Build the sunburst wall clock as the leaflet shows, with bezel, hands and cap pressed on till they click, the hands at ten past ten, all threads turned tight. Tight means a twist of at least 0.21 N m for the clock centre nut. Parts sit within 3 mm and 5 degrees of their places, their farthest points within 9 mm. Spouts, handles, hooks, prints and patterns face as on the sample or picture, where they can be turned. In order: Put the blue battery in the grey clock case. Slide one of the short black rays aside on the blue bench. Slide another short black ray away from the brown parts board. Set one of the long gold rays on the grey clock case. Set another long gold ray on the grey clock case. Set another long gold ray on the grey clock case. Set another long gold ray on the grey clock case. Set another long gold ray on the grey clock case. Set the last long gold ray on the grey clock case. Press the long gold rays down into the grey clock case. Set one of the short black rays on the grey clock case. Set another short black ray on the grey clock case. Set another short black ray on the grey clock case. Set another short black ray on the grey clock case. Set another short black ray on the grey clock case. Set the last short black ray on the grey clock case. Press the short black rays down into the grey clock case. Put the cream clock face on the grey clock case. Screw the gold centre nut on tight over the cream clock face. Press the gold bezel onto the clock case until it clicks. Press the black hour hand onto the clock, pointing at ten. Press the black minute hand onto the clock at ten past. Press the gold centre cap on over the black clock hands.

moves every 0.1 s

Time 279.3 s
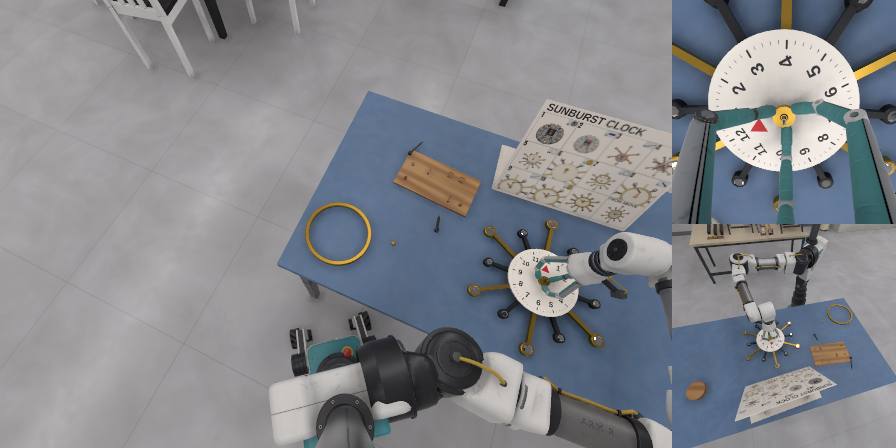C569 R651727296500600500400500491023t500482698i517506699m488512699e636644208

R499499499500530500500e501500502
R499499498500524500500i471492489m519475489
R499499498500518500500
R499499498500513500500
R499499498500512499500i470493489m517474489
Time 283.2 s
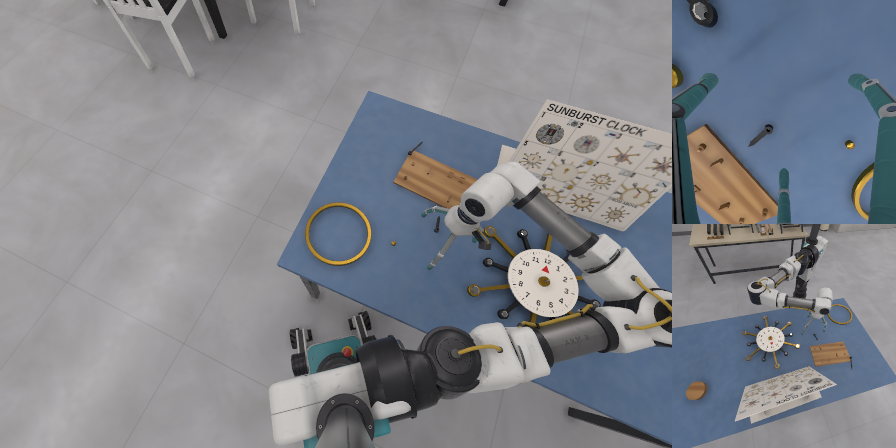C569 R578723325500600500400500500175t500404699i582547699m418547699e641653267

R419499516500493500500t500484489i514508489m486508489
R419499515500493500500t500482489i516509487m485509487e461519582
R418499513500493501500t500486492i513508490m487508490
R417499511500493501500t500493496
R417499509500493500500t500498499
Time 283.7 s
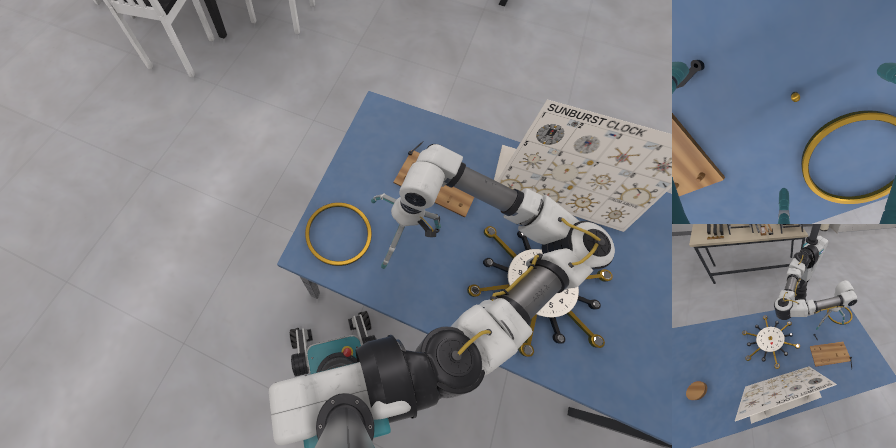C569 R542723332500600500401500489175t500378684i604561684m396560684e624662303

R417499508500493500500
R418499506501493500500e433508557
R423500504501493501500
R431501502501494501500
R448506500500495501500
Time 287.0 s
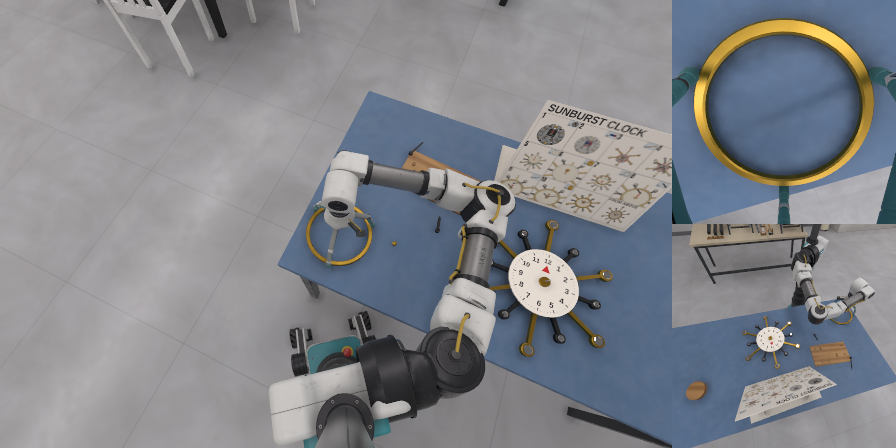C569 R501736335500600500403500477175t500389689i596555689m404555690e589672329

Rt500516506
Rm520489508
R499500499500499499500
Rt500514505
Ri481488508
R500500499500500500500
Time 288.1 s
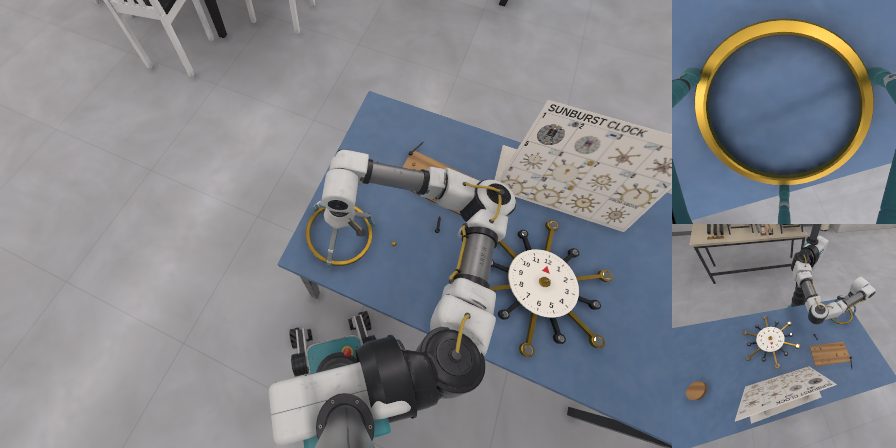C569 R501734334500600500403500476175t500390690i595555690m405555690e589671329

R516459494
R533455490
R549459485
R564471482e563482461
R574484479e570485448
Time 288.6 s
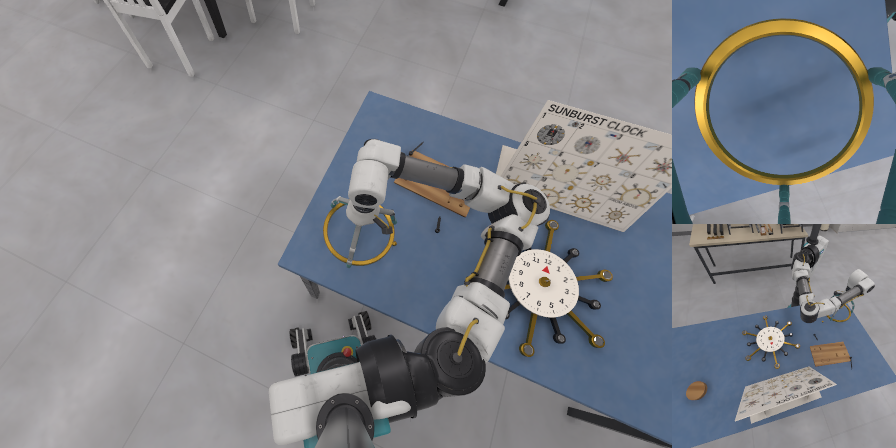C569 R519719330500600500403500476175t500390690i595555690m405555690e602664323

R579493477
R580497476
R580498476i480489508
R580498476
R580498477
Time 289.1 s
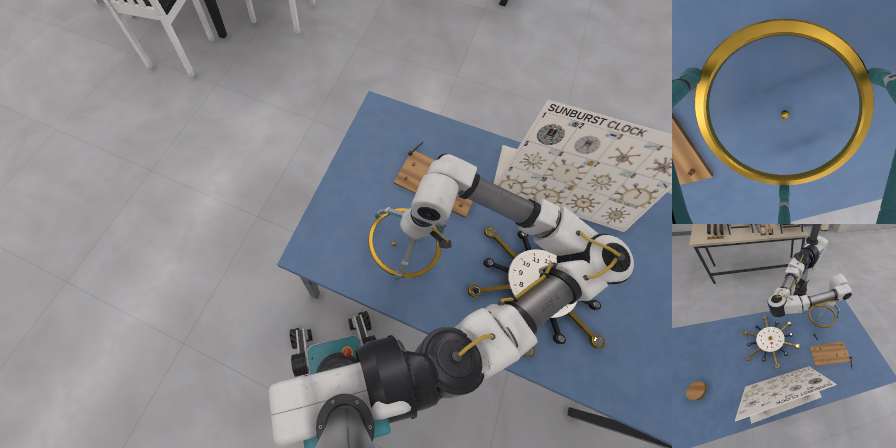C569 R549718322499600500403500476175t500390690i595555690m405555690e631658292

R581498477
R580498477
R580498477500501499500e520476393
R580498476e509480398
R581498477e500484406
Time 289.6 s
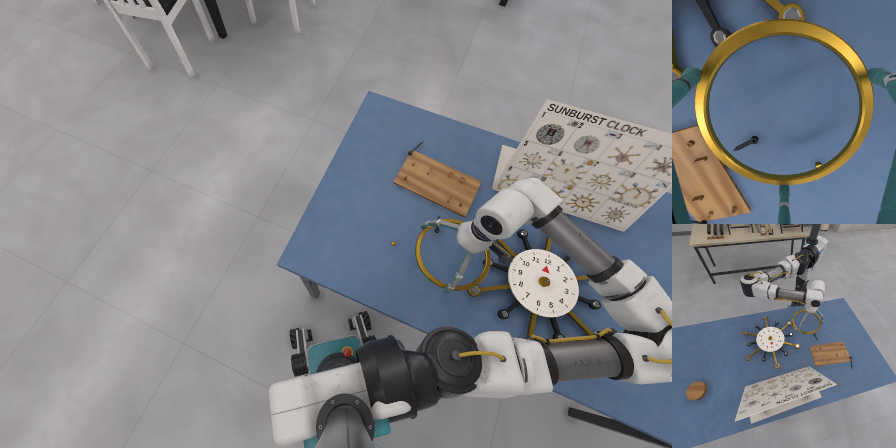C569 R585718312500600500403500477175t500391690i595555690m405555690e643649249

R581499477e494486413
R581498477e489488425
R581498477e487492435
R581498477e486495446
R580498476e486497456
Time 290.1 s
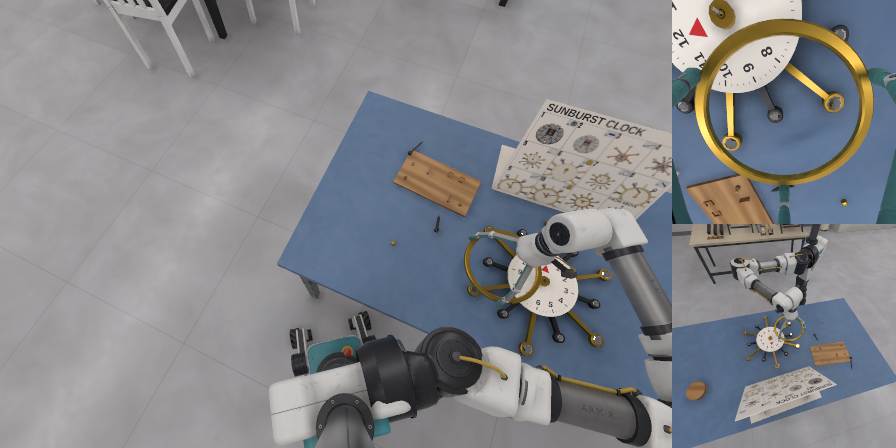C569 R619718304499600500403500477175t500391690i595555690m405555690e639644218

R579499477e488499465
R574499479e491500475
R566501481e494501484
R550505485e497502491
R534508490m519489507e499503496
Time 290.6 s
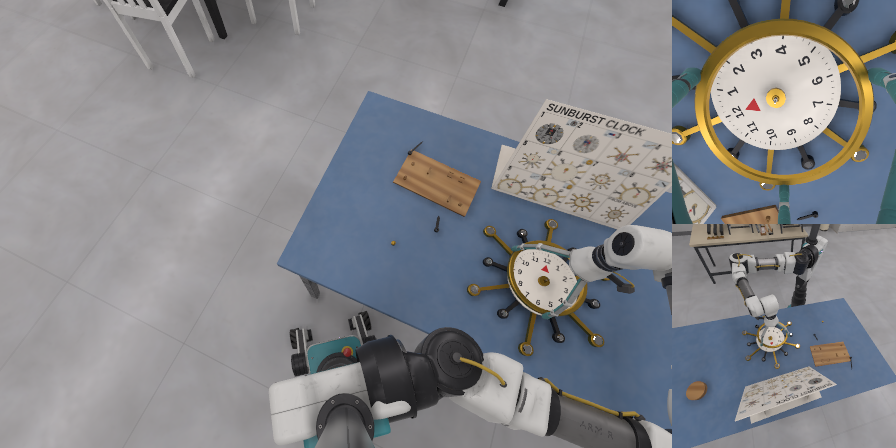C569 R647719296499600500403499477175t500391690i595555690m405555690e635644207

R517507494
hold
hold
hold
hold
hold
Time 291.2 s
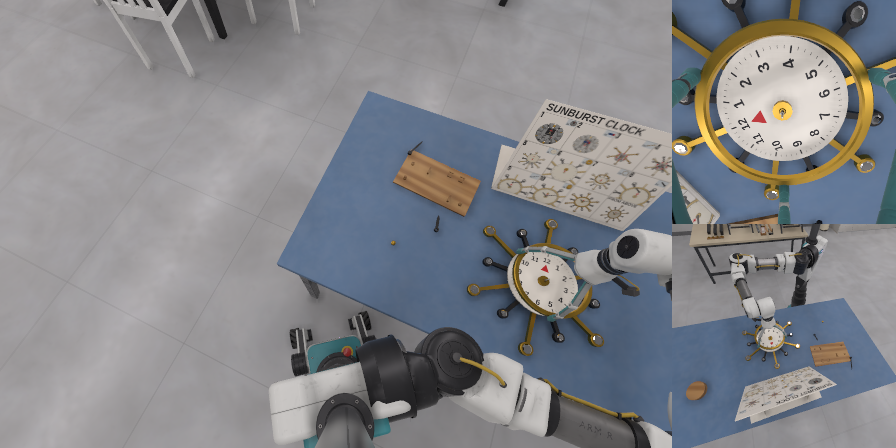C569 R650721295500600500403500477175t500391690i595555690m405555690e635645207

R498498500
R498498501
hold
hold
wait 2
R500505500
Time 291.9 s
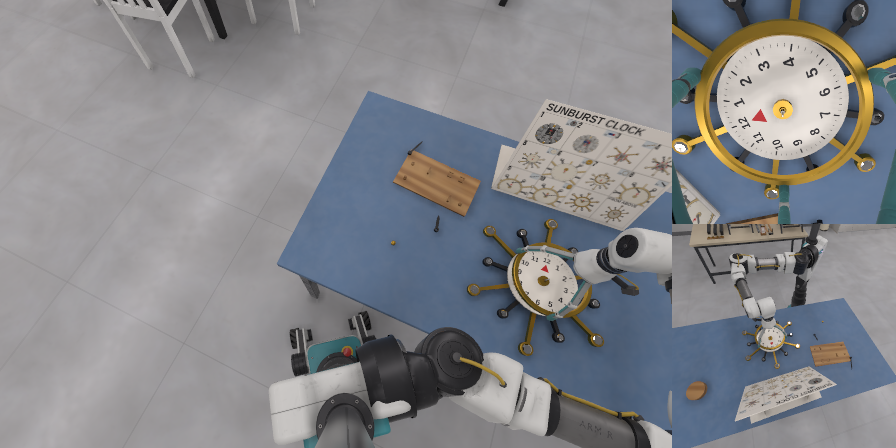C569 R650721296500600500403500477175t500391690i595555690m405555690e635645207

R501511501
R501517501
R500518501500500500500
R499517499
R499514499
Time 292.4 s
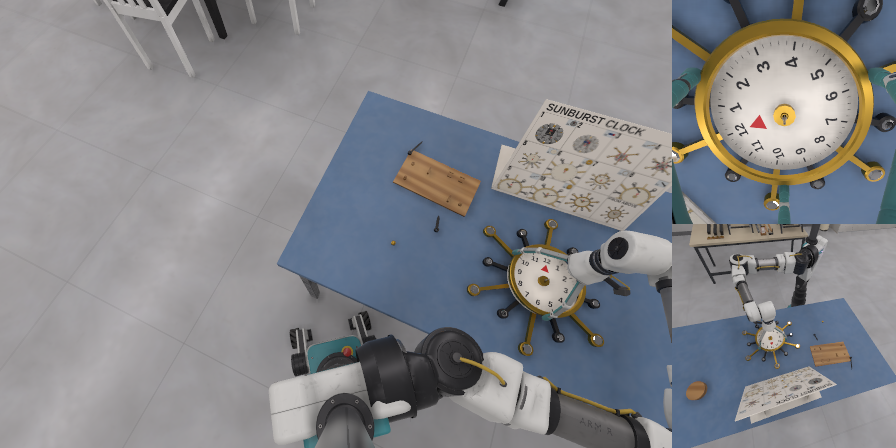C569 R651727296500600500403500477175t500391690i595555690m405555690e636645208

R499511499e502508504
R499507499e502508504
Re501505503
hold
hold
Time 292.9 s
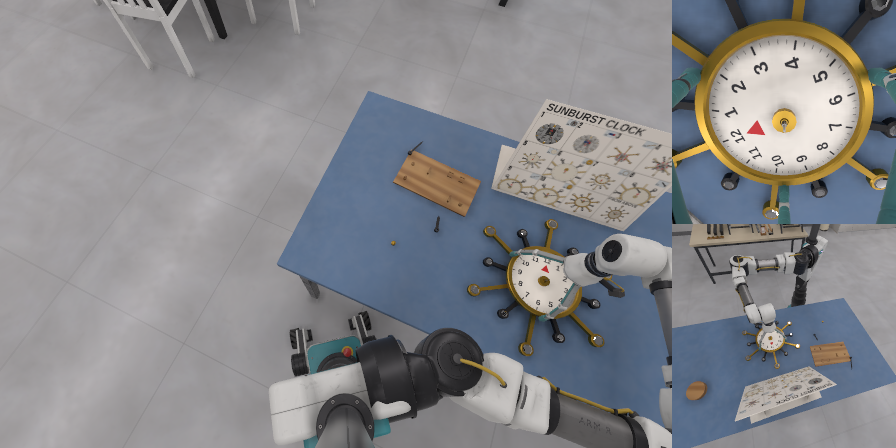C569 R651730296500600500403500477175t500390690i595556690m405555690e636646208

hold
Rt500514506m519490508
hold
R499501500t500526508i465480511m533482511
R499503500t500541510i446469512m552471512
R499505500t500542510i444468512m554469512
R499506499i444467512m554468512
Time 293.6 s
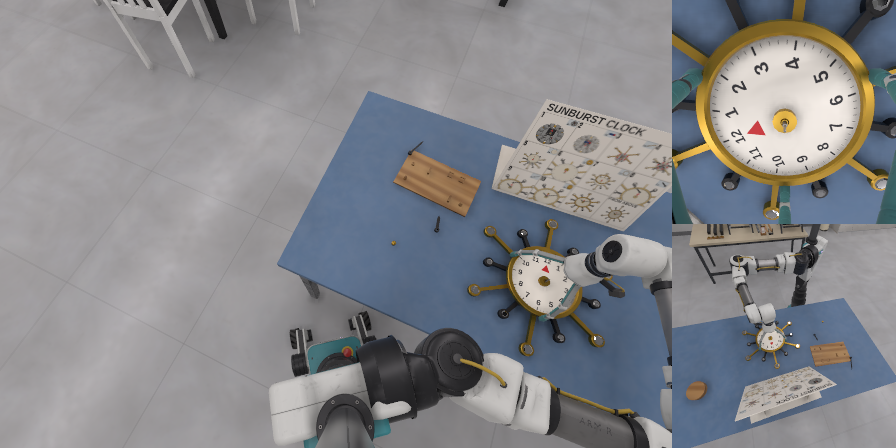C569 R651730296500600500403501477175t500392690i594556690m406556690e636646208

R499508499
R499510499
R499511499t500541510i446467512m555466512
hold
hold
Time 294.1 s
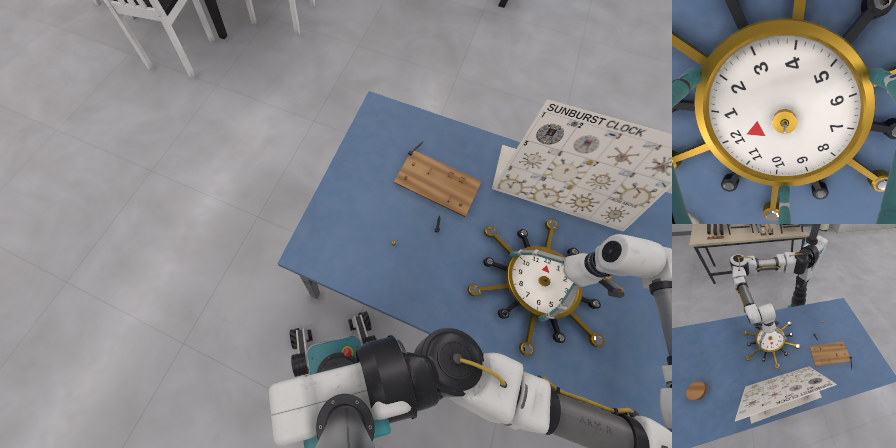C569 R652731296500600500403500477175t500392690i594556690m406555690e637646209

R499509499
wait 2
R499506499t500521507i473484510m527484510
R499502499t500499500i500500501m500500501
R499499499t500499499i501500499m499500499
R499496499t500499499i501501499m499501499
R499492499t500499499i501500498m500500498
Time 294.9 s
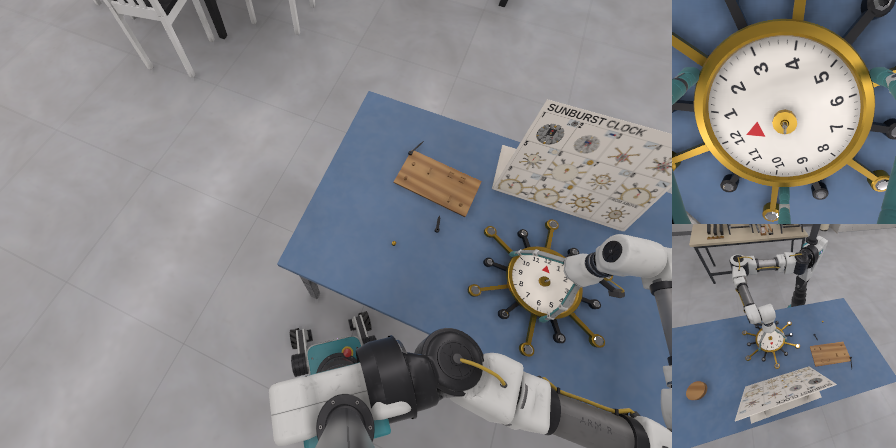C569 R651731296500600500403500477175t500389688i596557689m403557689e636646208

R498488499t500497499i502501498m499501498
R498483499t500496498i503502497m497501497e501501502
R498479499t500497499m497502498
R499477500t500496498i503501498m496502498
R499478500t500496499i503501499m496501499
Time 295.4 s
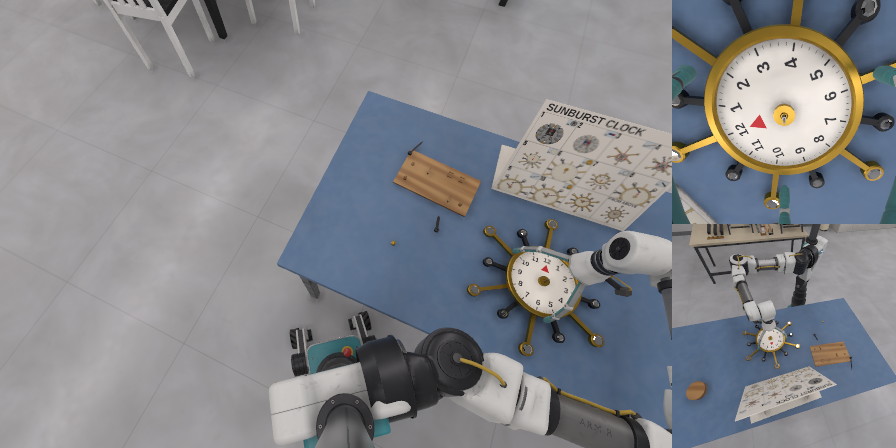C569 R651725296500600500403500477175t500385687i600559685m400559686e636645207

R499484500t500496499i503501499m497501499
Rt500498499
Rt500499499i501500499m499500499
hold
Ri501500500
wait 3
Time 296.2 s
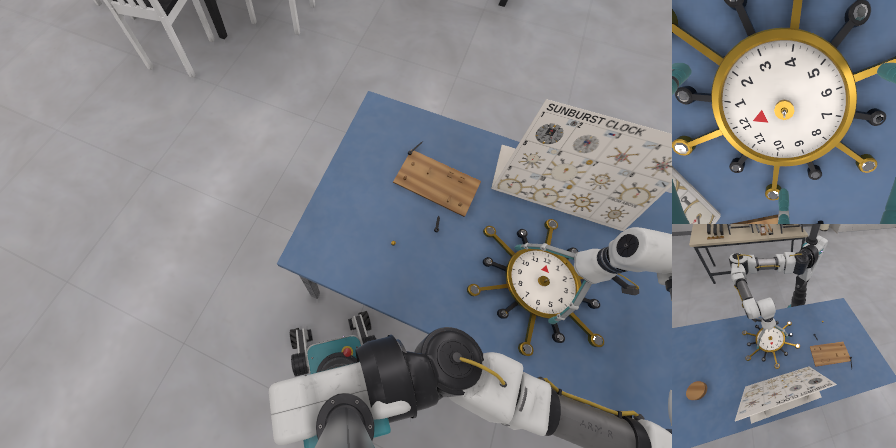C569 R651721296500600500403500477175t500381685i604560684m396560684e635644207

hold
R499499499
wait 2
R497499501500498500500t500506504i496498503m505497505
R493499503500494500500t500512508i491495507m510494509
R485499508500488500500i491494507m510495508
R477499512500482500500t500511507i489493509m511494508
R470499516500477500500t500512507i490494508m512493508e507506517
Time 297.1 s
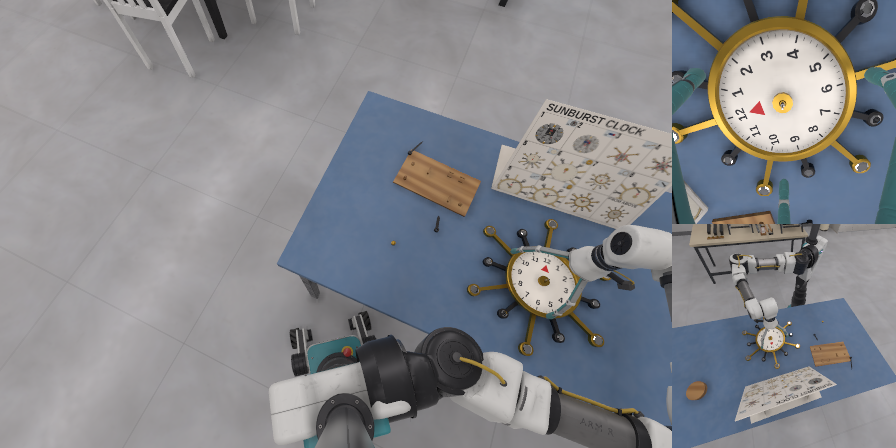C569 R647721298500600500406500467175t500393693i594554692m407554693e636644209

R466499519500473500500t500512506i490495507m511494506
R464498521500471500500t500511504i489494505m510494504
R463498521500470500500t500509501i489494502m509495501
R463498521500469500500t500512500i491494500m510494500
R463499520500469500500t500512500i490494500m510494500e508507526
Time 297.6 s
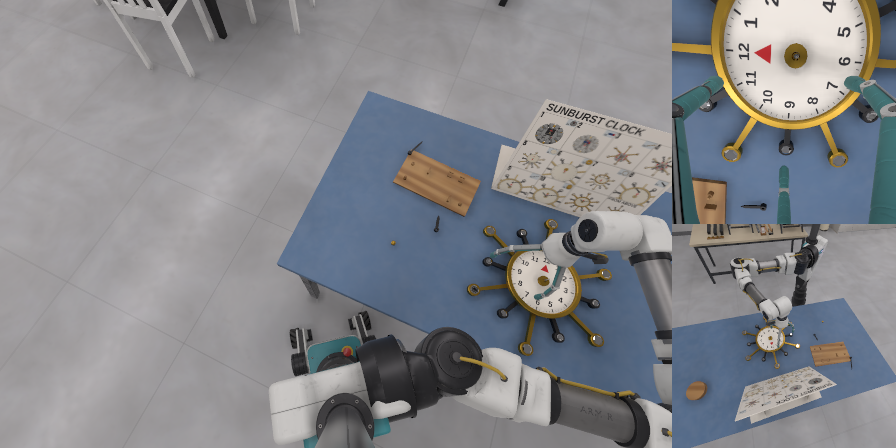C569 R633721307501600500427500432162t500412699i576544700m425544699e639646218

R463499520500470501500t500512500i490494500m510494500
R463499520500470501500t500512500i489494500m511494500
R463499521500470501500t500512500i490494500m511494500
R463499520500470500500t500512500i489494500m511494500
R463499520501470500500t500512500i489494500m511494500
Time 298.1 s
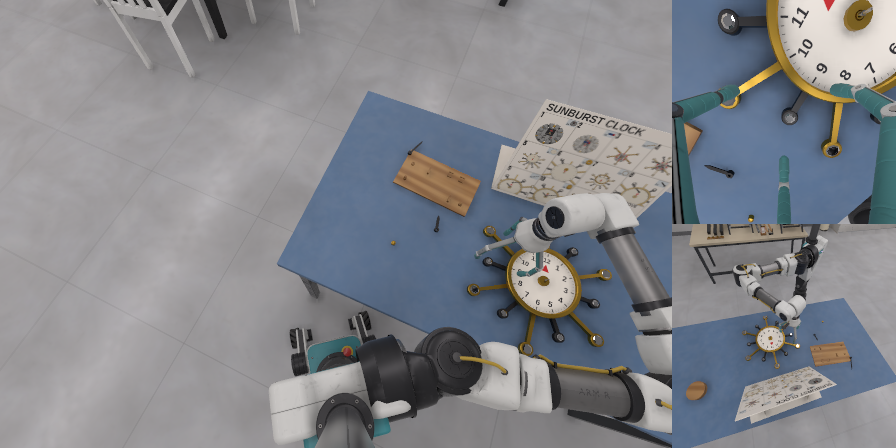C569 R619721315500600499459500409127t500431700i562535699m440535699e642648230

R463499520501470500500t500512500i489494500m511494500e504508533
R463499520500470500500t500512500i489494500m511494500
R463498520500470500500t500512500i489494500m511494500
R463498521500470500500t500512500i489494500m510494500
R463498520500470501500t500512500i490494500m510494500
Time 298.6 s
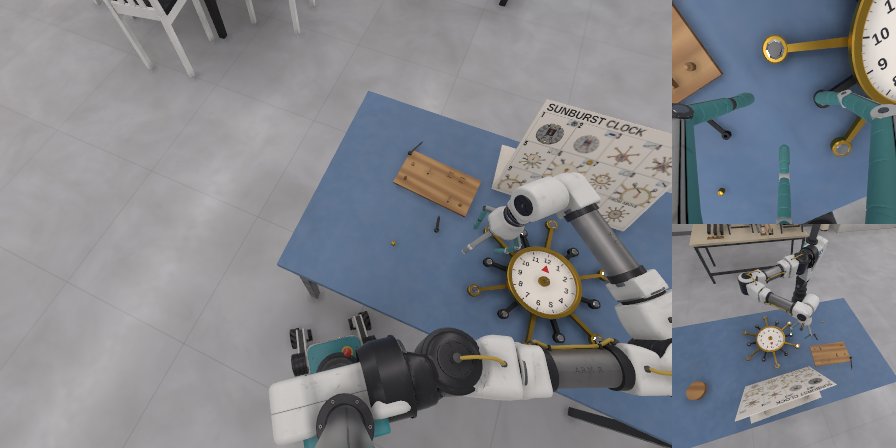C569 R603721324501600500506500400083t500453700i543525699m459524699e644650245

R463499520500470501500t500512500i490494500m510494500
R463499520500470500500t500512500i490494500m510494500
R463499520501470500500t500512500i490494500m510494500
R463499520501470500500t500512500i490494500m510494500
R466503518500472500500t500511500i490494500m510494500
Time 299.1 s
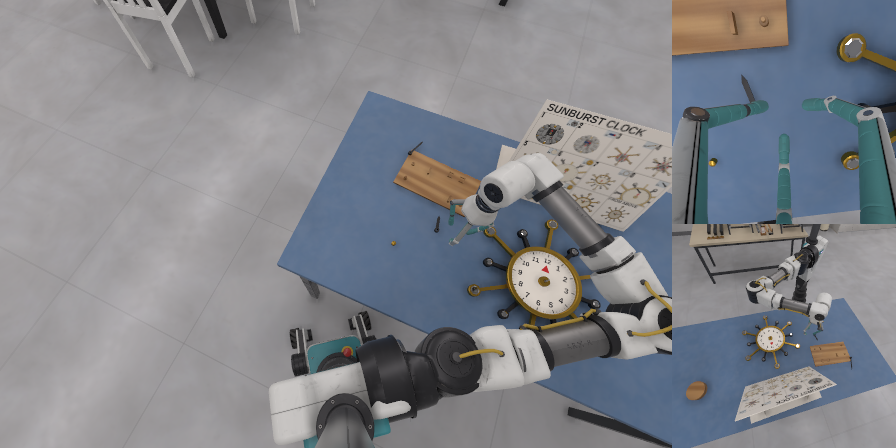C569 R589721332500600500544500410050t500470700i529517699m473516699e642652262

R469506516500475500500t500505500i491495500m504497500
R477511512500481500500t500503500i496498500m504497500
R484512508500487501500t500502500m501499500
R491510503t500508498i493496498m509495498
Rt500501500i498499500m502499500
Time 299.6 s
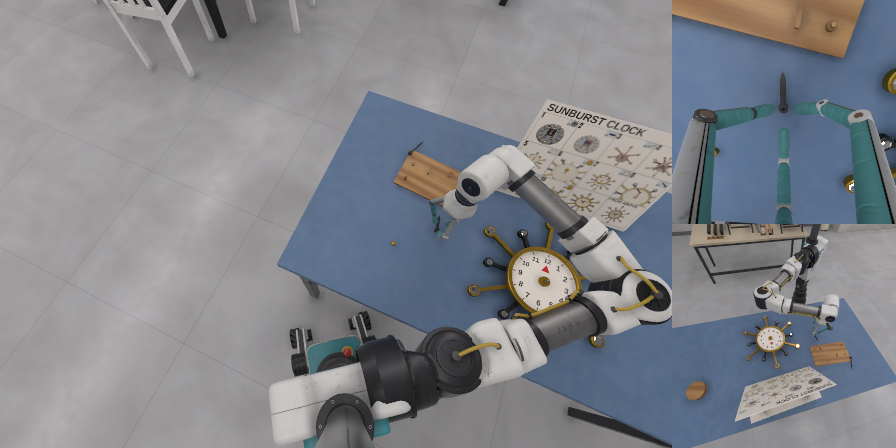C569 R579725338500600499569500428028t500481699i518511699m482510699e639655273

R498501499501499500500t500498500
Rt500496501
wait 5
R499498499
hold
hold
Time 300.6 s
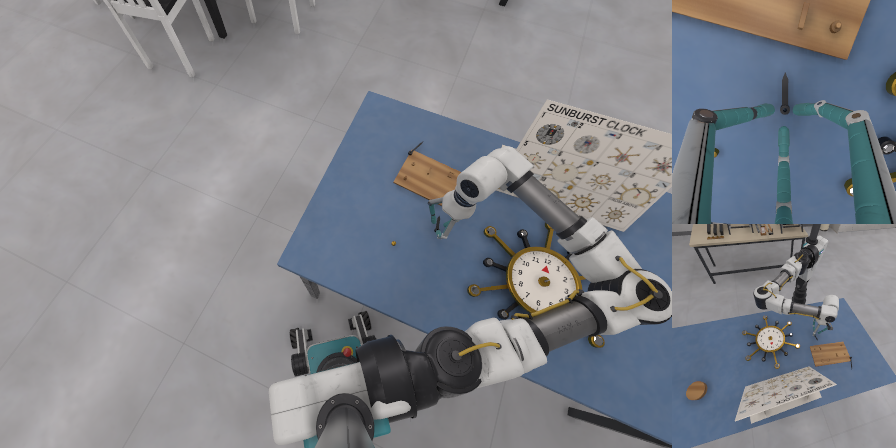C569 R579726338500600500570500428027t500479699i517510699m483510699e639655273

R500505498
R500511498
R500516497
R500516498500501500500
R500513498
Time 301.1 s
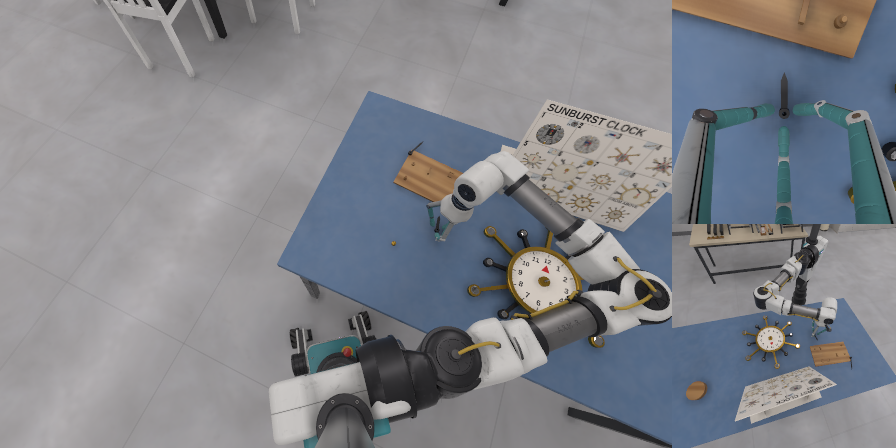C569 R579731337500600500569500428027t500479699i517510699m483510699e640655272

R499509499
R499504499
hold
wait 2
Rt500505500i496498500m504498500
hold
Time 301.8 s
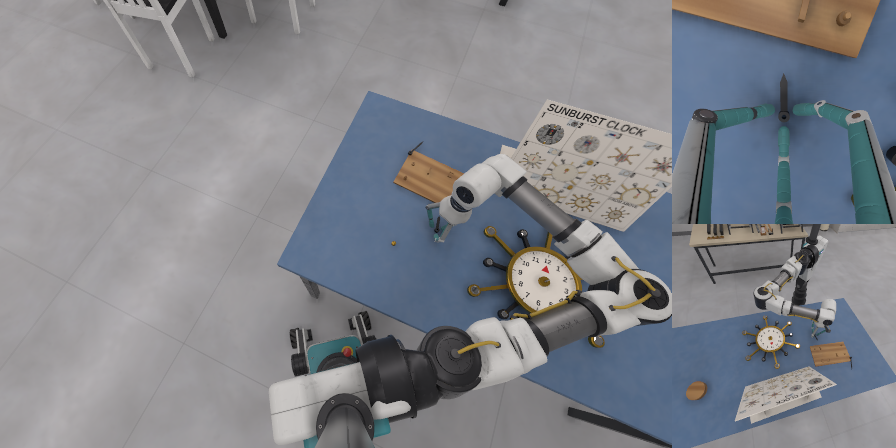C569 R579733337500600500569500428026t500481699i517510699m483509699e640655272

Rt500505500i496497500m504498500
Rt500505500i496497500m504498500
Rt500505500i496497500m504498500
Rt500505500i496498500m504498500
Rt500501500i499500500m504498500
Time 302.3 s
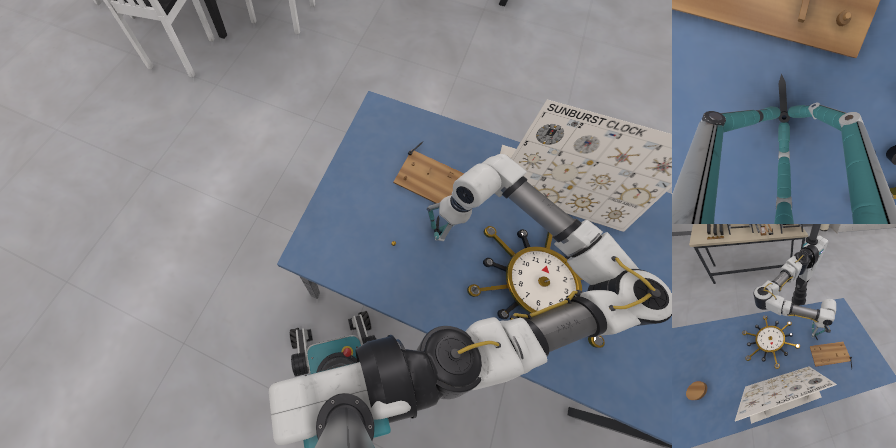C569 R579733337500600500569500428013t500488700i511506700m489507699e640655272

Rt500503498i495497498m504497498
Rt500507497i490494496m509494496
Rt500512496i485491494m513492494
Ri486492494
hold
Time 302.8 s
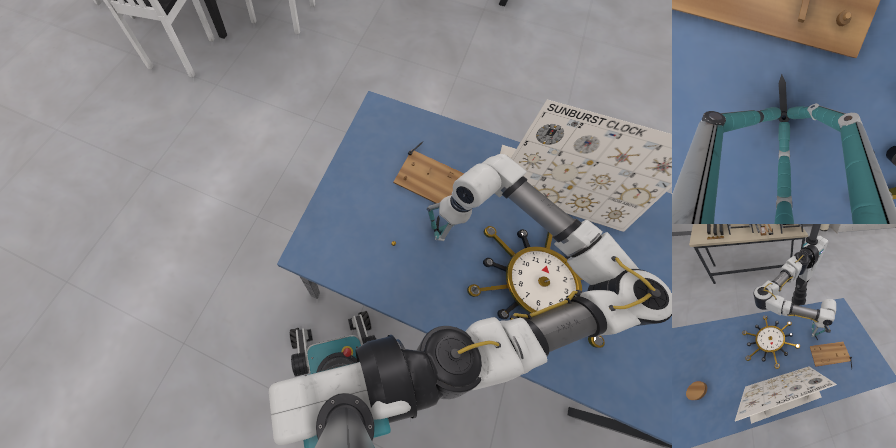C569 R579733337500600500569500428009t500489699i509506699m491506699e640655272

Ri488491495
hold
hold
R499492499
R500484499
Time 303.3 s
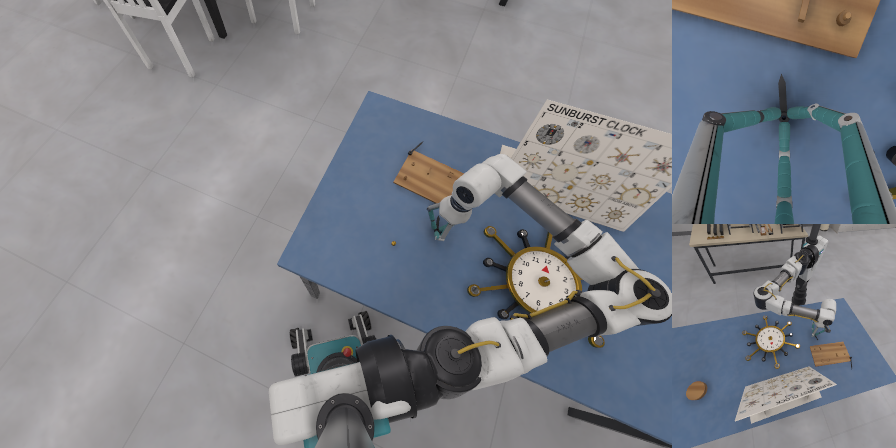C569 R579733337500600500569500428009t500489699i510506699m491506699e640655272

R505471496500498500500
R512462491500495500500
R526462483500491500500
R540468474500487500500e510491452
R555480466500482500500e511493433
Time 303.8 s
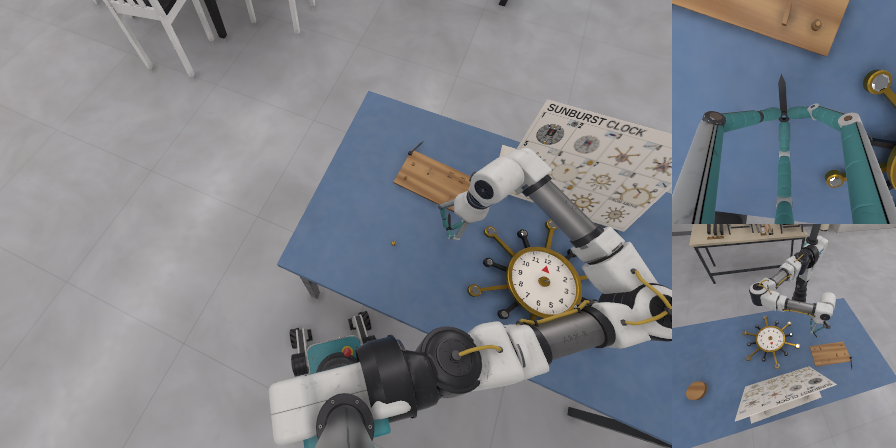C569 R586720333500600500575500434009t500489699i510506699m491506699e642652263

R564490460500479500500i488491495m511491495e507492425
R569497457500477500500e503491419
R570499456500477500500e497491423
R571498456500476499500e493493427
R571498456500476499500e489494434
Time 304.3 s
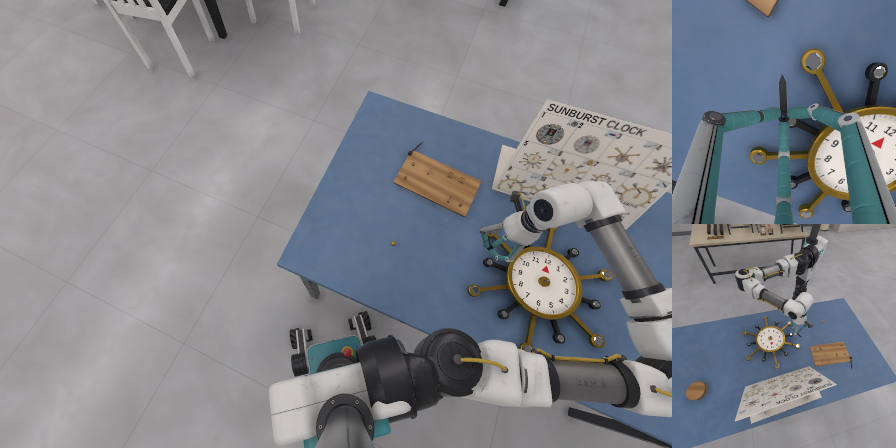C569 R614718317500600500592501460009t500489699i509506699m490506699e643649232

R572498457500476499500e487496441
R571499457500476500500e486499449
R566499460500478500500i489490495e487501458
R558499464500480499500e489501468
R543499472499485499500e493502480
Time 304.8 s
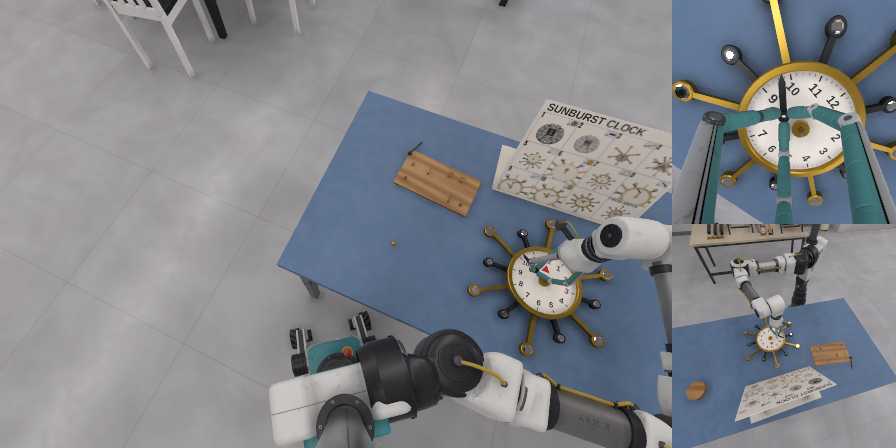C569 R643718300499600501600501491009t500489699i510505699m491506699e637648210

R529499481499490499500e496501488
R515498490500494499500
hold
R501498498
hold
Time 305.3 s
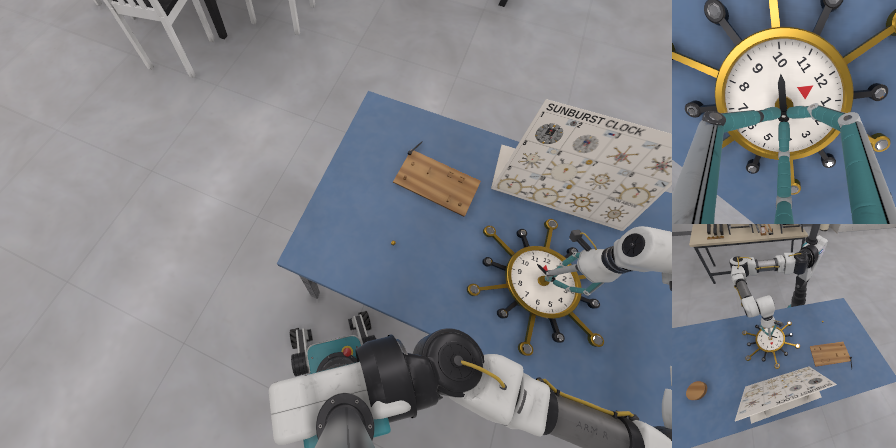C569 R651718296500600500600500501009t500489699i510505699m491506699e636649207

hold
hold
hold
hold
R498499501
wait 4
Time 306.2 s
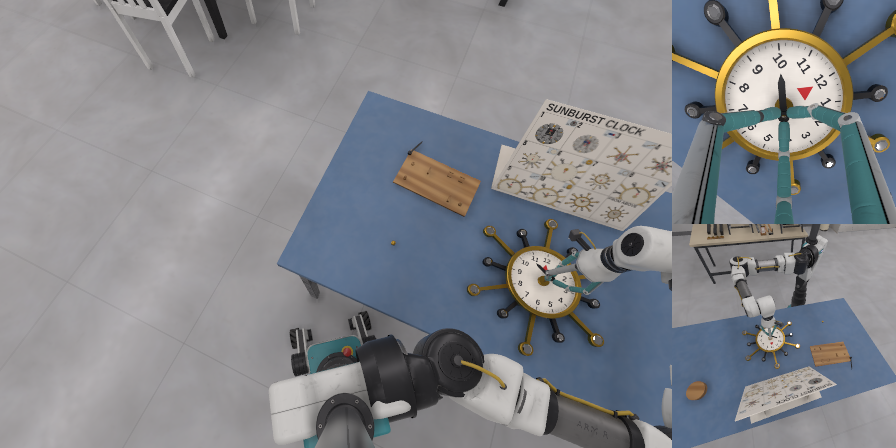C569 R651718296500600500600500501009t500489699i510505699m491506699e636649207

R499502499500503500500
R499506500500506500500
R499509500500506500500
R499510500
R499508499
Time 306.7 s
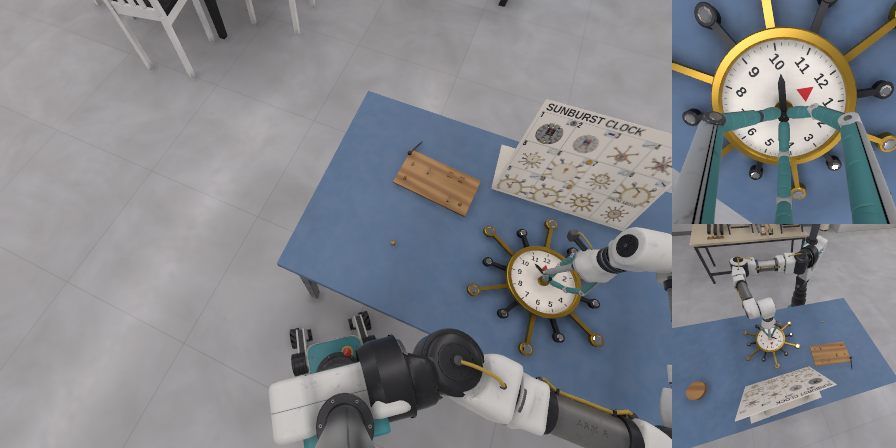C569 R651721296500600500600500495009t500489699i510505699m491506699e636649207

R499505499
Rm510491495
hold
hold
R499500500
R499501500
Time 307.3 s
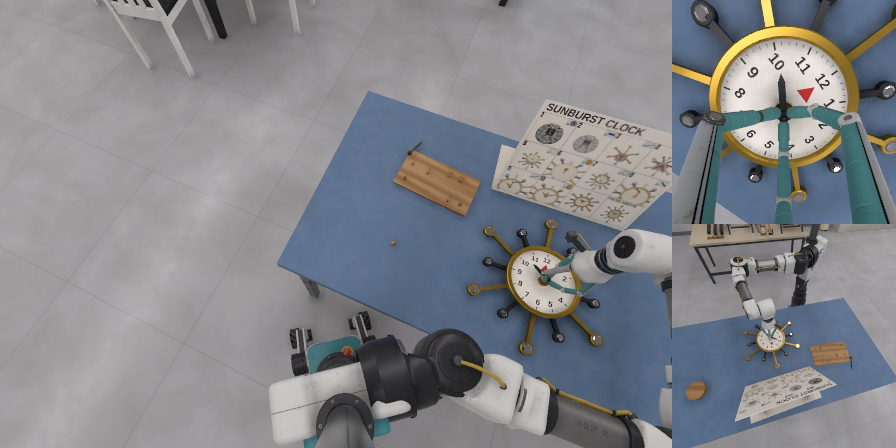C569 R651723296500600500600500495009t500489699i510505699m490505699e636649207

R499502500
hold
hold
hold
R499501500
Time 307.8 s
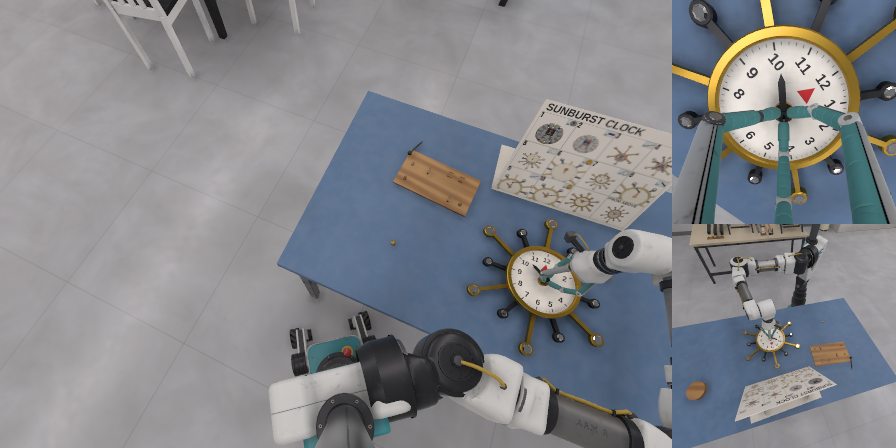C569 R651724296500600500600500495009t500489699i510505699m490505699e636649207

R499502500
R499503500
R499502500
R499501499
hold
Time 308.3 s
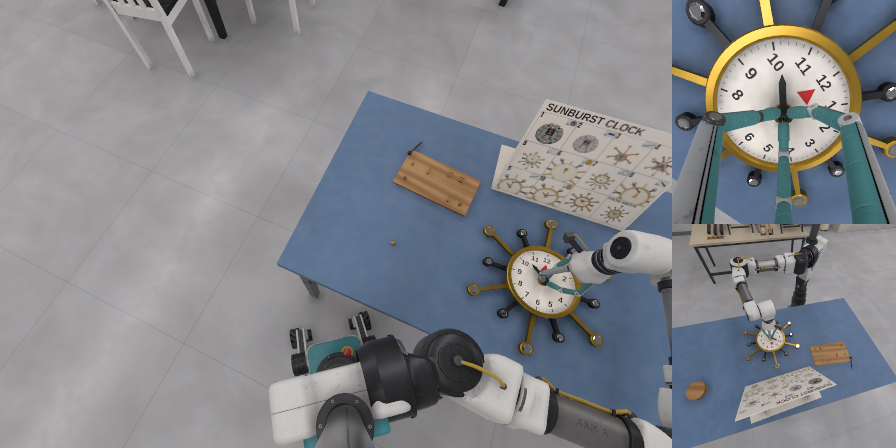C569 R651725296500600500600500495009t500489699i510505699m490505699e636649207

hold
R499500500500498500500
R499500500500497500500
R499499500500497500500t500511496i489490495
hold
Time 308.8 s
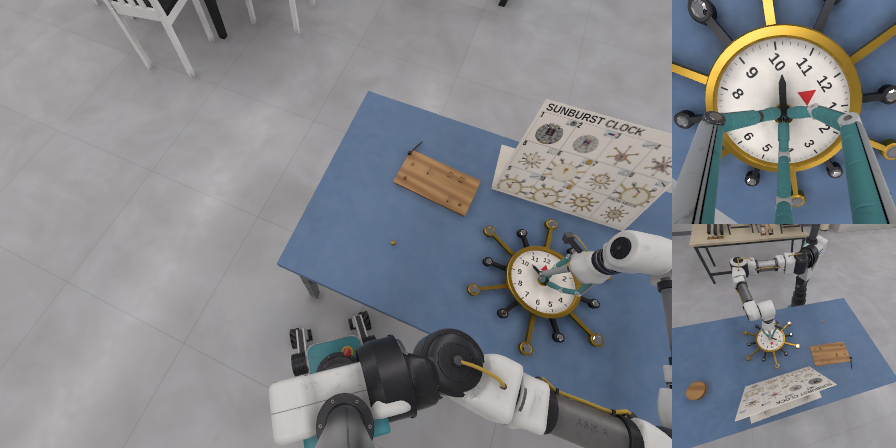C569 R651725296500600500600500498009t500489699i510505699m490505699e636649207

hold
hold
R499500499t500506498i495495498m505496498
Rt500500501i499500500m500500501
Rt500499500i501500500m499500500
R499499500t500498500i501501500m499501500
